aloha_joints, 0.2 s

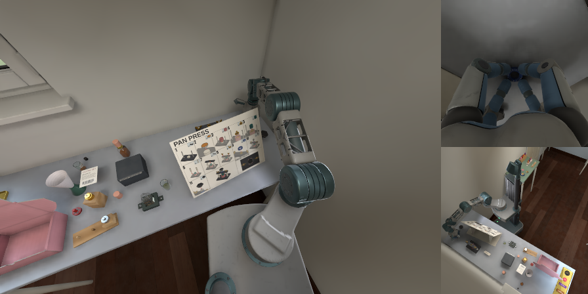R joints 44 -46 66 51 0 63 76, 706 -92 821, 0 0 -100, 28 -96 0, 27, tips 0 -23 157, 23 0 158, 0 23 157, -23 0 157. Torso joints 592. Base. Head -6 54. Camera 12 156 1554, 58 -6 -81, -10 -100 0
[0.762, -0.807, 1.151, 0.884, 0.003, 1.108, 1.331, 0.17, 0.000, -0.023, 0.157, 0.023, 0.000, 0.158, 0.000, 0.023, 0.157, -0.023, 0.000, 0.157, 0.592, 0.000, 0.000, 0.000, -0.098, 0.950]

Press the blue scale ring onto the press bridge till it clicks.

[0.763, -0.808, 1.150, 0.885, 0.003, 1.107, 1.332, 0.17, 0.000, -0.023, 0.157, 0.023, 0.000, 0.158, 0.000, 0.023, 0.157, -0.023, 0.000, 0.157, 0.592, 0.000, 0.000, 0.000, -0.098, 0.950]
